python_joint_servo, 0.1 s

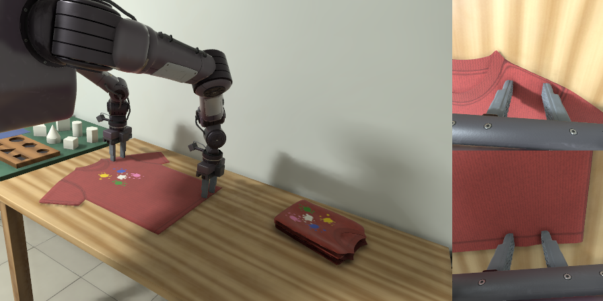R joints 78 15 -126 49 -52 15 43, 582 -194 15, 0 0 -100, 100 0 0, 38. L joints 78 20 -125 49 -52 15 38, 582 244 14, 0 0 -100, 100 0 0, 41. Torso joints 811. Base. Camera -310 -693 581, 83 42 -37, 49 -86 12
right.servo_j([1.370, 0.259, -2.196, 0.855, -0.910, 0.259, 0.751])
right.gripper.move(0.038)
left.servo_j([1.365, 0.357, -2.181, 0.859, -0.905, 0.262, 0.656])
left.gripper.move(0.041)
torso.move(0.811)
base.move(0.000, 0.000, 0.000)

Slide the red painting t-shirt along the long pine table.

right.servo_j([1.363, 0.254, -2.199, 0.842, -0.907, 0.264, 0.748])
left.servo_j([1.360, 0.357, -2.180, 0.860, -0.898, 0.252, 0.659])
left.gripper.move(0.040)
